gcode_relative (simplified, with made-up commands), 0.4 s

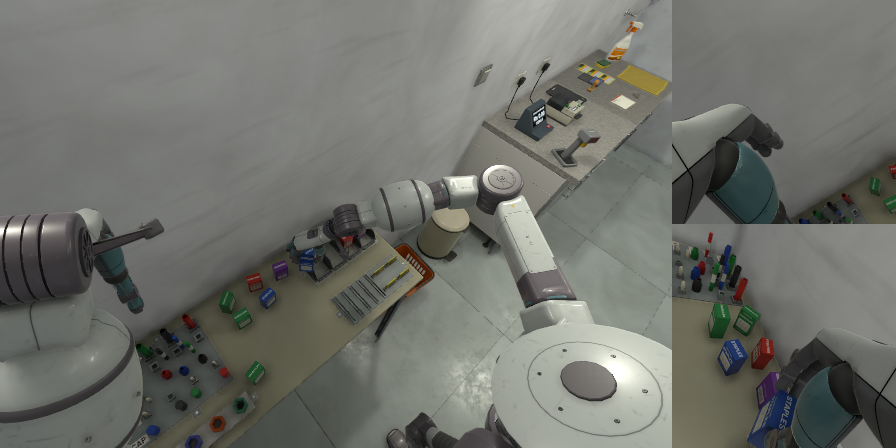R 755 -20 166, 2 2 -100, 69 73 2, 46, tips 21 24 153, 34 91 155, 9 91 154. L 681 423 686, 0 0 -100, -100 0 0, 119, tips 21 14 152, 30 -130 154, 6 -130 154. Base. Camera 280 344 1197, 41 -42 -81, -63 -77 8

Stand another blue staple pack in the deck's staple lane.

T1 G91 G1 X6.8 Y-24.4 Z0.4 A0.0 B0.1 C15.7 S31.4
